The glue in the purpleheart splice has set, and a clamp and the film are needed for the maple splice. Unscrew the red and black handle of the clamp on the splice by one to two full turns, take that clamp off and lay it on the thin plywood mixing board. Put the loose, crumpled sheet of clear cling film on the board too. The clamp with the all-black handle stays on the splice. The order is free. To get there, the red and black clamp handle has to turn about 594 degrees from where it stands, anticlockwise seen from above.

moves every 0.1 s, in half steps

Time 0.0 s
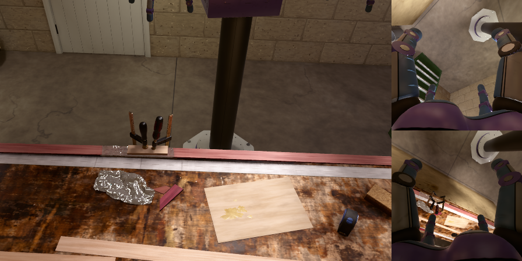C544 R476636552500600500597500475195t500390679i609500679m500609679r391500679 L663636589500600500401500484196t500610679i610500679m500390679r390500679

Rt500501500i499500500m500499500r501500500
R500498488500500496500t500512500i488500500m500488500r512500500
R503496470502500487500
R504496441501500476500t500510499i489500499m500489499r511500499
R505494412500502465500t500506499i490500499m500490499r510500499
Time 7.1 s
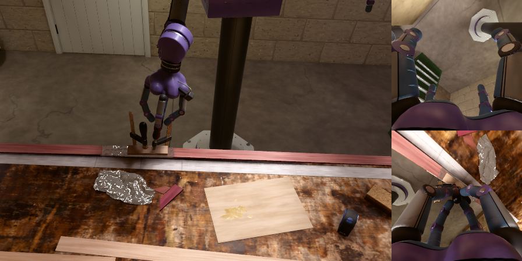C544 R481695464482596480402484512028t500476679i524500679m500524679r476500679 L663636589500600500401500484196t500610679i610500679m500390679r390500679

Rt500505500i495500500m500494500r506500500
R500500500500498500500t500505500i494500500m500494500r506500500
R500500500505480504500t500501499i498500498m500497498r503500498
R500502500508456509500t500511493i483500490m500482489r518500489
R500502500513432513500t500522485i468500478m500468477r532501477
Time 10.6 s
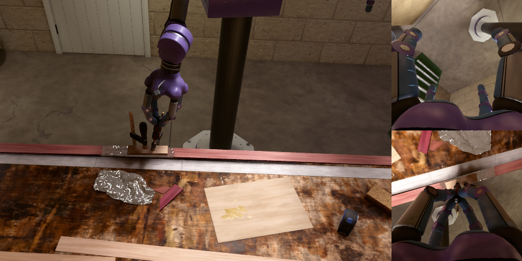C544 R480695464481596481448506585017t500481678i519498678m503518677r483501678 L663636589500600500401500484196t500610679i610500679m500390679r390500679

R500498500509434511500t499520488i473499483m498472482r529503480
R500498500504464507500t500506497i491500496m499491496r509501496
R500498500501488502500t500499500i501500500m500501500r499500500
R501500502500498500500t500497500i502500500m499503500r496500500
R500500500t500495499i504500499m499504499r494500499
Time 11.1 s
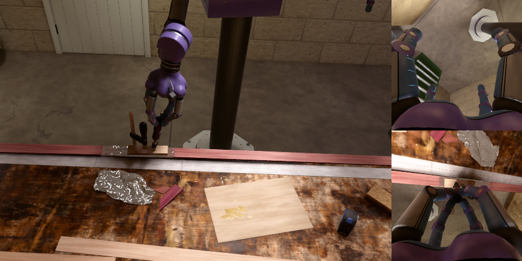C544 R480695464482596480419497559022t500479679i522498679m503520678r481501678 L663636589500600500401500484196t500610679i610500679m500390679r390500679

Rt500493499i506501499m498507500r491500500
Rt500494500m498507501
Rt500497501i503501501m498505501
Ri501501501r499499501
hold
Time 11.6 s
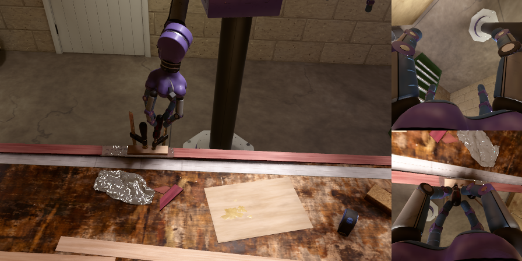C544 R480695464482596480419497559036t500472679i528499679m501528679r472500679 L663636589500600500401500484196t500610679i610500679m500390679r390500679

hold
R500498500t500499500i501500500m500501500r499500500
R503486501496498500500
R506472501490500499500
R505466504484518493500r501500499
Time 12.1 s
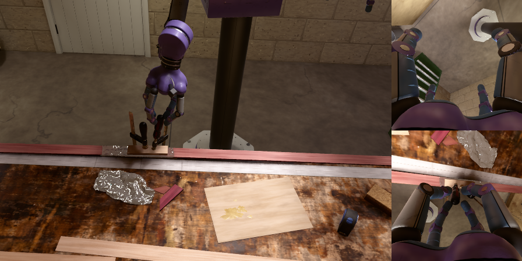C544 R481692464482596477419499559038t500471679i529500679m500529679r470500679 L663636589500600500401500484196t500610679i610500679m500390679r390500679

R505468504480540487500
R504478502481564481500
R503488501483580476500
R503494501482588471500
R500498500482592471500
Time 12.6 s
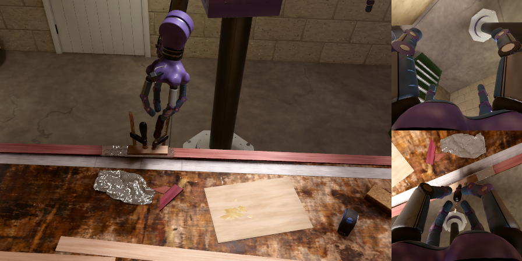C544 R482687464483594471459520589038t500471679i529500679m500529679r471500679 L663636589500600500401500484196t500610679i610500679m500390679r390500679

R500500500484594470500
R502500499484594470500
R500500500484594470500
R500500500484594470500
R500500500485594472500
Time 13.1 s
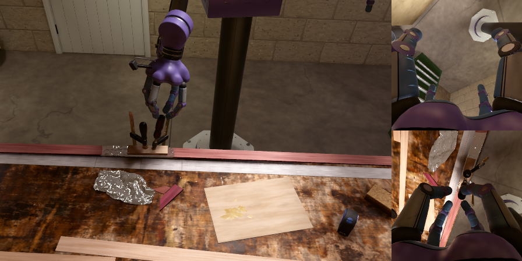C544 R482687464484594470554534577038t500471679i529500679m500529679r471500679 L663636589500600500401500484196t500610679i610500679m500390679r390500679

R500500500485594472500
R500500500482594471500
R500500500482594471500
R500500500484594470500
R502500499484594470500
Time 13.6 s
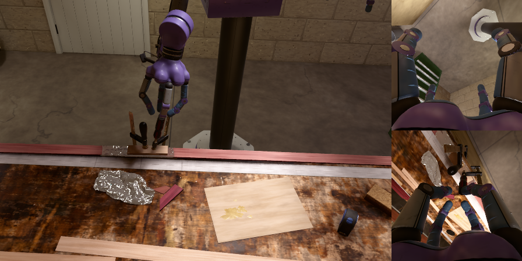C544 R482687464483594470598518502038t500471679i529500679m500529679r471500679 L663636589500600500401500484196t500610679i610500679m500390679r390500679

R500500500484594470500
R500500500484594470500
R500500500484594470500
R500500500484592470500
R500500500485592472500
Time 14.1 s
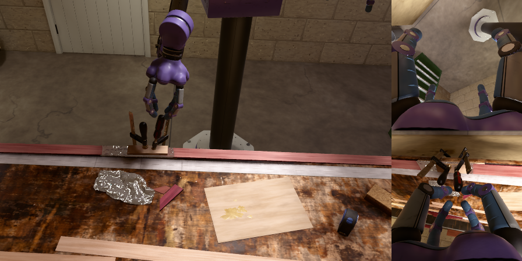C544 R482687464484594470566488426038t500471679i529500679m500529679r471500679 L663636589500600500401500484196t500610679i610500679m500390679r390500679

R500500500485590472500
R500500500483590473500
R500500500483590473500
R500500500485590472500
R500500500485590472500
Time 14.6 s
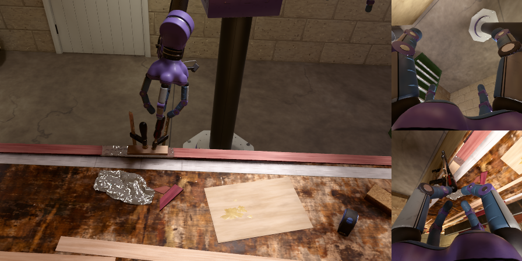C544 R482687464483594470494469405038t500471679i529500679m500529679r471500679 L663636589500600500401500484196t500610679i610500679m500390679r390500679

R500500500485590472500
R500500500482590471500
R500500500482588471500
R498500501483588473500
R500500500485590472500
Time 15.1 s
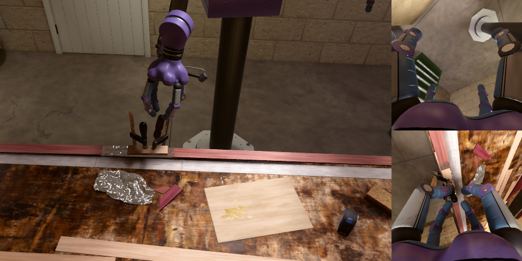C544 R482687464483594470416471455038t500471679i529500679m500529679r471500679 L663636589500600500401500484196t500610679i610500679m500390679r390500679

R502500499486586473500
R500500500485578476500
R500500500489552483500
hold
hold
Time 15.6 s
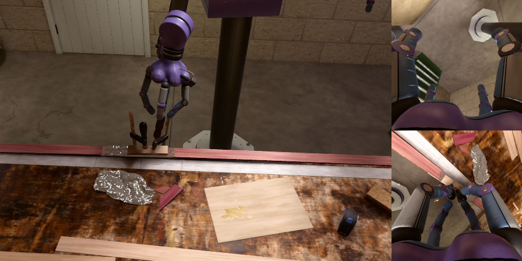C544 R482687464483594470401486509038t500471679i529500679m500529679r471500679 L663636589500600500401500484196t500610679i610500679m500390679r390500679

hold
R503508512499496498500
R505516520499494498500
R502524515503496501500
R498528504507502500500t500501500i499500500
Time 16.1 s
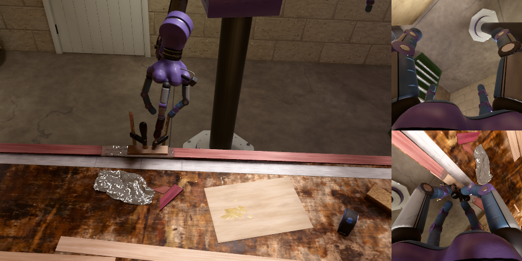C544 R483689467485594469401486507038t500471679i529500679m500529679r471500679 L663636589500600500401500484196t500610679i610500679m500390679r390500679

R496530498510504501500t500504498i494500497m500495498r505500498
R495526496508504502500t500505500i495500500m500496500r504500500
R496516498506502501500
R497508499t500503501i498500501m500497501r502500501
R500502500t500505500i496500500m500496500r504500500
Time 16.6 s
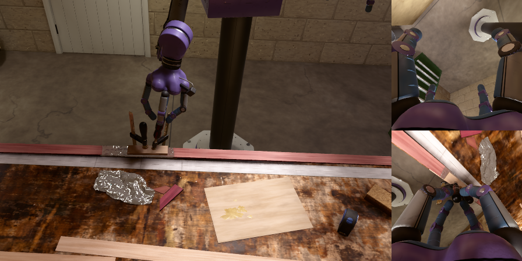C544 R482695467483596476402485508029t500476679i524500679m500525679r475500679 L663636589500600500401500484196t500610679i610500679m500390679r390500679

Rt500505500i495500500m500496500r504500500
Rt500505500i495500500m500495500r505500500
R500500500501496502500t500500499i501500499m500496500r504500500
R500502500503480505500t500499499i501500499m499500500r505500500
R500502500509458511500t500502499i498500499m500498499r501500500
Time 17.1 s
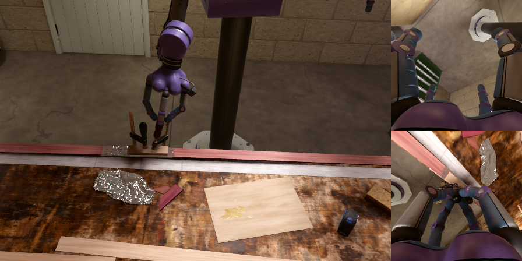C544 R482695467483596476401483502022t500479679i522500679m500521679r480499679 L663636589500600500401500484196t500610679i610500679m500390679r390500679

R500500500512434516500t500513494i482500491m500484491r514501491
R499500498515416521500t500523488i468499481m500470481r528501481
R499500498516408523500t500529480i458499469m501459469r539501469
R499500498516408523500t500528481i460498470r538501470
R499498498516408523500r538501471
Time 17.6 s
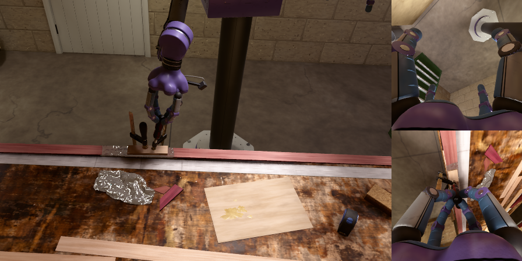C544 R482696466483596477430472434017t500483678i519502678m499519678r482499677 L663636589500600500401500484196t500610679i610500679m500390679r390500679

R499498498516408523500
R499498498516408523500r538502471
R499498498516408523500
R499498498515406524500
R499498498515406524500t500526483i461496471m502458468
